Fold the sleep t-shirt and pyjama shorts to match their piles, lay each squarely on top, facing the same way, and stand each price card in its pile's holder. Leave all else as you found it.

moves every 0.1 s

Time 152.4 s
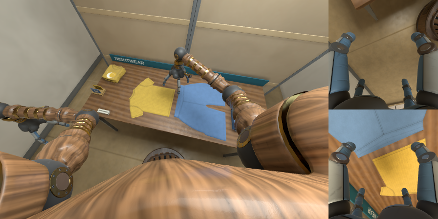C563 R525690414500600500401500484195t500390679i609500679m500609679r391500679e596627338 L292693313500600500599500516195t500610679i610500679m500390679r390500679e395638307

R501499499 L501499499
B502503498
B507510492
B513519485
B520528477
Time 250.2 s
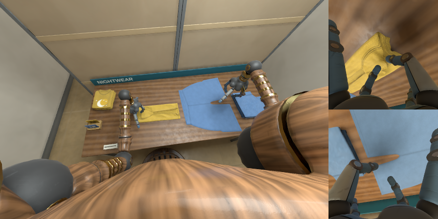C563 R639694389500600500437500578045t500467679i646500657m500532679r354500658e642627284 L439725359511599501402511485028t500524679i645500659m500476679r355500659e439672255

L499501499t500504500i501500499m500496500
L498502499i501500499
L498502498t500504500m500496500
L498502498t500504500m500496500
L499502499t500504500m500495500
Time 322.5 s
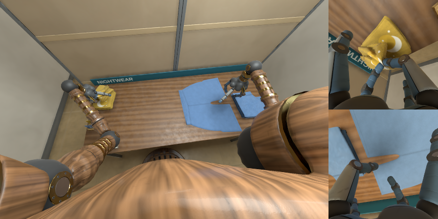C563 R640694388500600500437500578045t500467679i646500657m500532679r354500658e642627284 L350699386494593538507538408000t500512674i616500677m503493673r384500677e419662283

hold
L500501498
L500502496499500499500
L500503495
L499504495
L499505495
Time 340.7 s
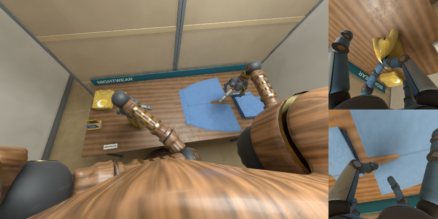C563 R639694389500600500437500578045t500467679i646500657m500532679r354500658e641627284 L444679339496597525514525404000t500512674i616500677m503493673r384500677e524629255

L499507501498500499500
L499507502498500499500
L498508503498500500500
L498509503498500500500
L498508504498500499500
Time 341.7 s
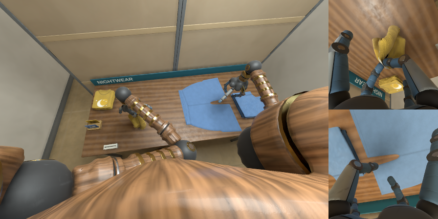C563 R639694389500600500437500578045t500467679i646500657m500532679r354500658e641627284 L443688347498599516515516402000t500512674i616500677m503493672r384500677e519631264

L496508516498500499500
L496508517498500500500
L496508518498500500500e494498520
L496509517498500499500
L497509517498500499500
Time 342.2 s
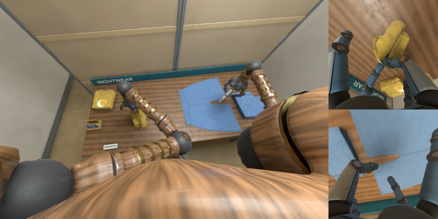C563 R639694389500600500437500578045t500467679i646500657m500532679r354500658e641627284 L442693356499599511515511402000t500512674i616500677m503493672r384500677e515631275

L497509517498500500500
L496508518498500500500
L496508518498500499500
L496508519498500499500
L496509519498500500500
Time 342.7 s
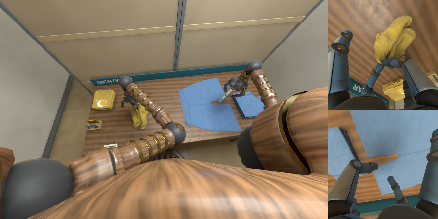C563 R639694388500600500437500578045t500467679i646500657m500532679r354500658e641627284 L440698367500600506515506401000t500513674i616500677m503493672r384500677e510631285

L496509519498500500500
L496508518
L496508518499500499500e490494520
L496509518498500499500
L497510518498500500500
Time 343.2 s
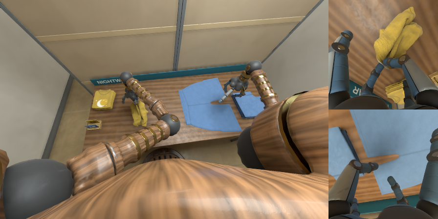C563 R639694388500600500437500578045t500467679i646500657m500532679r354500658e642627284 L438704378500600501515501401000t500513674i616500677m503493672r384500677e503629296

L497511517499500500500
L497511516499500499500
L496511515499500499500
L496511514499500500500
L497512514499500500500
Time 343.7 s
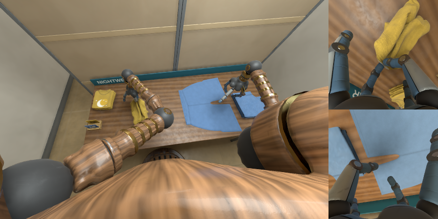C563 R639694388500600500437500578045t500467679i646500657m500532679r354500658e642627284 L437711387501600497515497401000t500513674i616500677m503493672r384500677e496628304

L498512513
L497511512500500500500
L497511512499500499500
L497511511499500499500
L497510510499500500500e487495513
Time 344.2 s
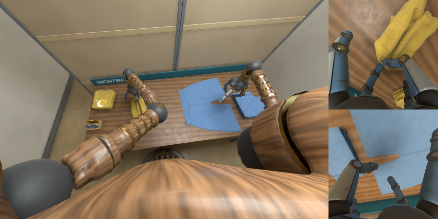C563 R639694388500600500437500578045t500467679i646500657m500532679r354500658e642627283 L436718394501600494515494401000t500513674i616500677m503493672r384500677e488628311

L498509509
L499509509500500499500
L498509507499500500500
L498504504
hold
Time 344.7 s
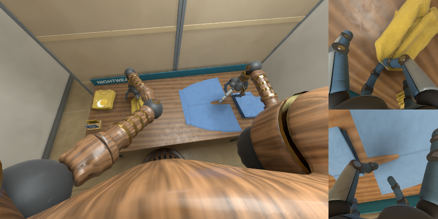C563 R639694388500600500437500578045t500467679i646500657m500532679r354500658e642627283 L435723399501600491515491402000t500513674i616500677m503493672r384500677e483627315

hold
hold
L499503502500500499500
L498507506499500499500
L497508507
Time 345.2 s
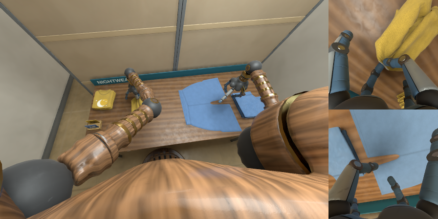C563 R639694388500600500437500578045t500467679i646500657m500532679r354500658e641627284 L435724401502600491515491402000t500513674i616500677m503493672r384500677e480626317

L498508506499500500500
L499507504499500500500
L499505504499500500500
L498505504
L499505503499500499500
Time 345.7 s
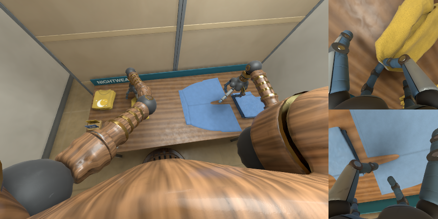C563 R639694388500600500437500578045t500467679i646500657m500532679r354500658e642627283 L435728404501599489515488402000t500513674i616500677m503493672r384500677e474626321

L498505503
L498505503
L498504502500500500500
L500503502
L499503502499500500500
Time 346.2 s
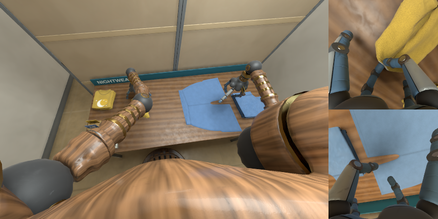C563 R639694388500600500437500578045t500467679i646500657m500532679r354500658e642627283 L434731406502599487515487402000t500513674i616500677m503493672r384500677e469625323

L499504502
L499502501
hold
hold
hold
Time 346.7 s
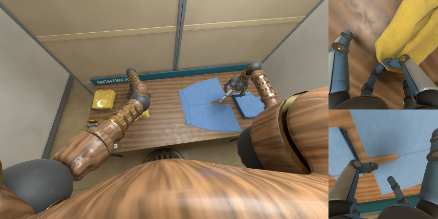C563 R639694388500600500437500578045t500467679i646500657m500532679r354500658e642627283 L434733407502599486515486402000t500513674i616500677m503493672r384500677e466624325

hold
hold
hold
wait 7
L499498498501500500500
hold
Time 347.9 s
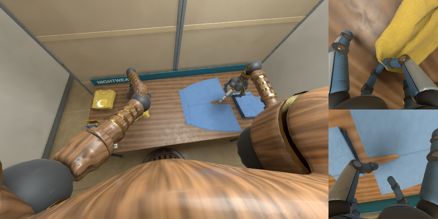C563 R639694388500600500437500578045t500467679i646500657m500532679r354500658e642627283 L434732407502599487515487402000t500513674i616500677m503493672r384500677e467625324

L500498498501500500500t500482488m497524481
L499498498501500500500t500484489m497522483
L499498498501500500500t500484490m497521484
L500498498501500500500t500489494i508500496m497514491r492500496
L500498498501500500500t500501500i520500488m497498500r483500491
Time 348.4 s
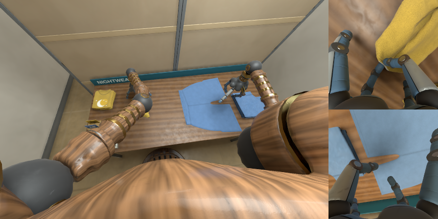C563 R639694388500600500437500578045t500467679i646500657m500532679r354500658e642627283 L434732407502599489515489402000t500513675i620500676m503493673r381500675e469625323

L499498498501500500500t500509504i521500488m497486506r478500487
L499498498501500500500t500510504i516500489m497484506r480500487
L500498498501500500500t500511504i514500489m499483506r485500489
L500498498501500500500t500504501m500493502r491500492
L499499498501500500500t500505500m500494500r496500496
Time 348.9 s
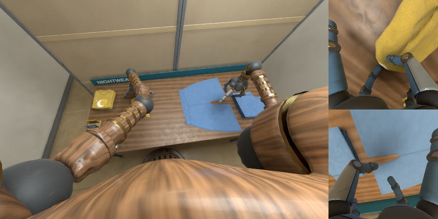C563 R639694388500600500437500578045t500467679i646500657m500532679r354500658e642627283 L434731406502600490515490402029t500524679i644500659m500476679r357500660e471626322

L499499498501500500500m500497500r497500497
Lr497500497
Lr497500497
Lr497500497
Lr497500497
L499497498t500501500m500499500r497500497
L499492499501500500500
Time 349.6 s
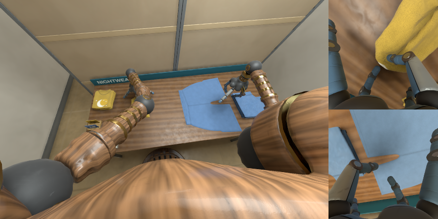C563 R639694388500600500437500578045t500467679i646500657m500532679r354500658e642627283 L434731406502600491515491402035t500527679i646500658m500473679r360500663e472626321

L499486500502501500500t500502500m500497500r497500497e509495500
L498479500503501500500r497500497e513494499
L497474499503501501500t500502500m500497500r497500497e514494497
L495470498504502501500t500503500m500497500e516495495
L493468496505503501500e517496494
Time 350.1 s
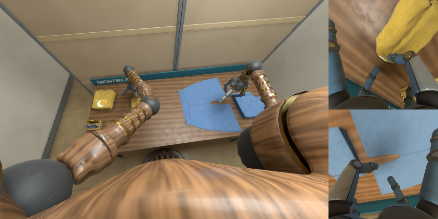C563 R639694388500600500437500578045t500467679i646500657m500532679r354500658e642627283 L433719407501600497513497401041t500530679i646500658m500469679r363500665e480624319

L490469493503507500500t500503500m500497500
L488472489501512500500
L485476485500514500500t500502500
L483480482499513500500m500498500
L484486482499511500500
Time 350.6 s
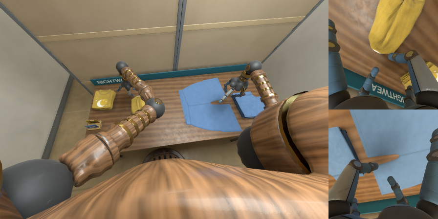C563 R639694388500600500437500578045t500467679i646500657m500532679r354500658e642627283 L426704401500600501492501400048t500534679i646500658m500466679r363500665e485625315

L486491484500509500500
L489494486500507500500e500502498
L492496489499505500500
L495497494
L497499497
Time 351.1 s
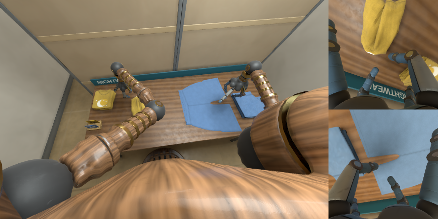C563 R639695388500600500437500578045t500467679i646500657m500532679r354500658e642627284 L421702395501600500480500402049t500534679i646500658m500465679r363500665e486627313

hold
hold
Le496506498
L499499499e490516493
Le484522490
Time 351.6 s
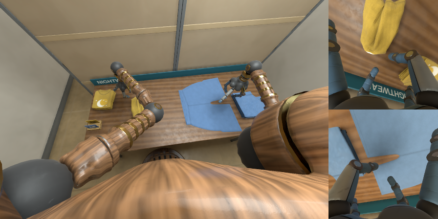C563 R639694388500600500437500578045t500467679i646500657m500532679r354500658e642627283 L421701395500600500480500402049t500534679i646500658m500465679r363500665e484630312

Le481522489
Le481521489
Le480519490
Le480518491
Le479516492
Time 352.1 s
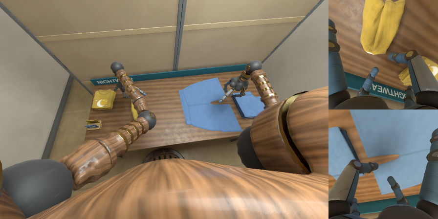C563 R639694388500600500437500578045t500467679i646500657m500532679r354500658e642627284 L421701395500600499480499402049t500534679i646500658m500465679r363500665e473642305

Le479515492
Le479513493
Le479512493
Le479511494
Le480509495
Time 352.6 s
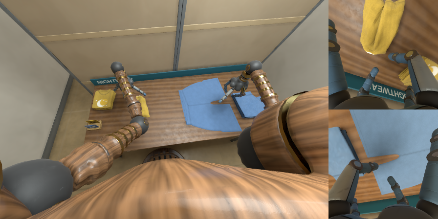C563 R639694388500600500437500578045t500467679i646500657m500532679r354500658e642627284 L421701395500600499480499402049t500534679i646500658m500465679r363500665e462650301

Le480508495
Le480507496
Le481506496
Le481505497
Le481505497
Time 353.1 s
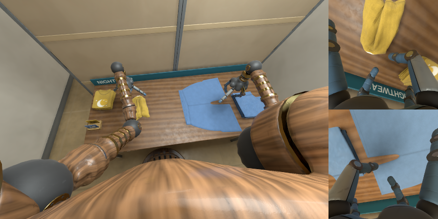C563 R639694388500600500437500578045t500467679i646500657m500532679r354500658e642627284 L421701395500600500480500402049t500534679i646500658m500465679r363500665e451654298

Le482504498
hold
hold
L500499499
hold
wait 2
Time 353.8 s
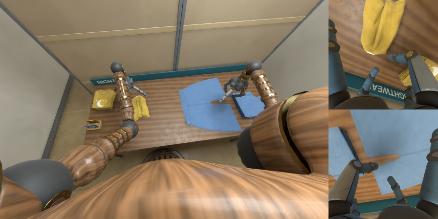C563 R639694388500600500437500578045t500467679i646500657m500532679r354500658e642627284 L421701395500600500480500402049t500534679i646500658m500465679r363500665e446656297

L498500497501502500500
L497500494501504500500
L496500492500506499500
L495500492500507499500
L494500491501508499500
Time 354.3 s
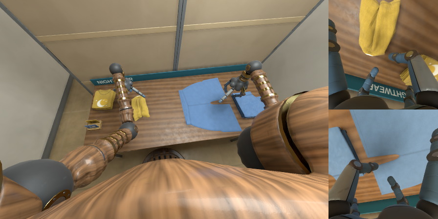C563 R639694388500600500437500578045t500467679i646500657m500532679r354500658e642627284 L420701392501600500472501404049t500534679i646500658m500465679r363500665e445657294

L493500489501510499500
L492501486501512498500
L491501485501513498500
L490501483502515498500
L490501482502516498500
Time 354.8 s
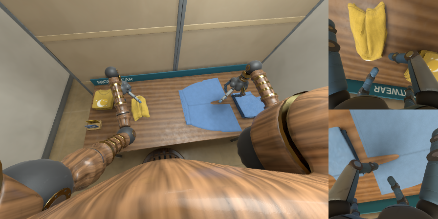C563 R639694388500600500437500578045t500467679i646500657m500532679r354500658e642627284 L416702385504600502450504414049t500534679i646500658m500465679r363500665e442661287

L489501482501517498500
L488501482501518497500
L489502481501517497500
L489501481501516498500
L490501483501515498500
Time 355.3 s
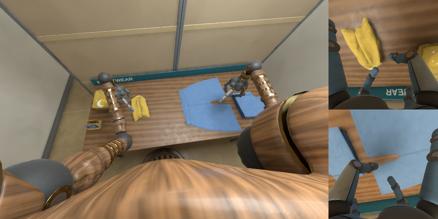C563 R640694388500600500437500578045t500467679i646500657m500532679r354500658e642627284 L410703376509600503425509435049t500534679i646500658m500465679r363500665e437665280

L491501485501514498500
L493501488501511499500
L494500491501507499500e492501495
L495500493501506499500e486501494
L495500495500505499500e482501494
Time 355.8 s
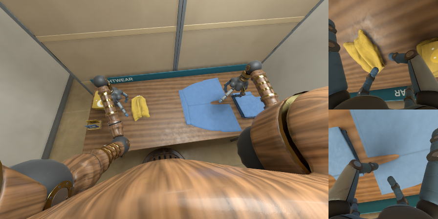C563 R640694388500600500437500578045t500467679i646500657m500532679r354500658e642627284 L407704370512599503414512451049t500534679i646500658m500465679r363500665e432666275

L495500495500504499500e481501495
L496500494500504499500e482501493
L498500493501505499500e484501493
L497500494501505499500e486501494
L497500495e490500497
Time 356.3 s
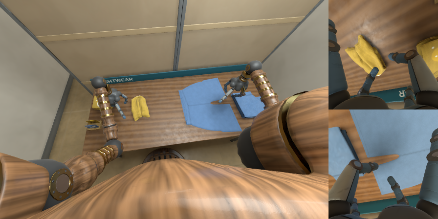C563 R640694388500600500437500578045t500467679i646500657m500532679r354500658e642627284 L406704368513599502410513459049t500534679i646500658m500465679r363500665e423667271

hold
hold
hold
L500500499500501500500
L501500499 B500501500
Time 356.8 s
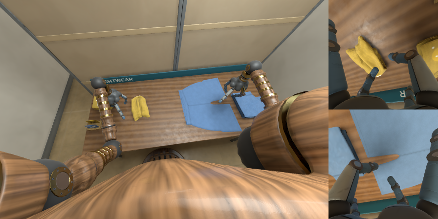C563 R640694388500600500437500578045t500467679i646500657m500532679r354500658e642627284 L405704367514599502409513460049t500534679i646500658m500465679r363500665e422667270

L502499499 B500502500
L502499499 B501504500
L503500499 B501505500
L504500500 B500506500
L506499499 B500506500
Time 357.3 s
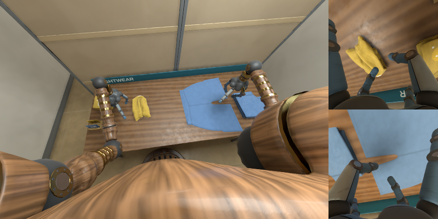C563 R640694388500600500437500578045t500467679i646500657m500532679r354500658e642627284 L408704367514599502409513460049t500534679i646500658m500465679r363500665e423667270

L507499498 B501507500
L508500499 B501509500
L509500500 B501510500
L509500500 B501510500
L510500499 B501511500
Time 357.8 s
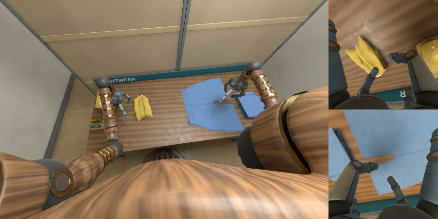C563 R640694388500600500437500578045t500467679i646500657m500532679r354500658e643627284 L413704368514599502409513460049t500534679i646500658m500465679r363500665e425668270

L511499499 B501512500
L512499499 B501513499
L513500500 B501514499
L513500500 B502514500
L513499500 B502514500
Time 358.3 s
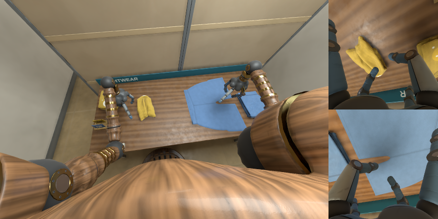C563 R640694389500600500437500578045t500467679i646500657m500532679r354500658e643627284 L420704368513599502409513460049t500534679i646500658m500465679r363500665e427668269

L514499500 B501515500
L515499500 B501516500
L515499499 B502516500
L515500499 B502516500
L515500500500499499500 B501517500
